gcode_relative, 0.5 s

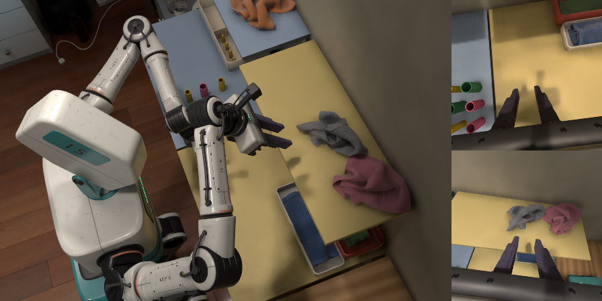R 511 -76 492, 63 -1 -77, -2 -100 0, 36. L 391 140 131, 35 0 -94, 0 -100 0, 36. Base. Camera 267 -600 1515, 9 46 -88, 93 -35 -9

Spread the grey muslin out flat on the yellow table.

T1 G91 G1 X21.2 Y36.5 Z-18.3 A0.2 B3.5 C-5.9 S33.3
